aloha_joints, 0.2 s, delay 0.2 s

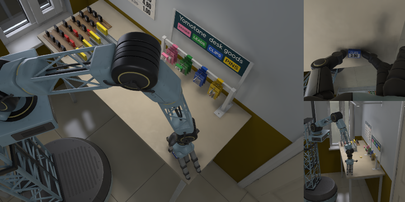R joints 31 59 4 102 -11 19 61, 625 -296 863, 0 0 -100, 19 -98 0, 45, tips 0 -35 176, 30 125 157, 0 33 178, -30 122 159. Torso joints 705. Base. Camera 303 -620 2087, 23 45 -86, 92 -39 4
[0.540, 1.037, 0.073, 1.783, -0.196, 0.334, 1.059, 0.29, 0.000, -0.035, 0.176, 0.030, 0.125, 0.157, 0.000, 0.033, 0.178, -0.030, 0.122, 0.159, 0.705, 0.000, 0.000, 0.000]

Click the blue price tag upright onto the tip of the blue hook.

[0.539, 1.042, 0.071, 1.780, -0.195, 0.327, 1.059, 0.15, 0.000, -0.029, 0.176, 0.030, 0.125, 0.157, 0.000, 0.027, 0.178, -0.030, 0.125, 0.157, 0.705, 0.000, 0.000, 0.000]
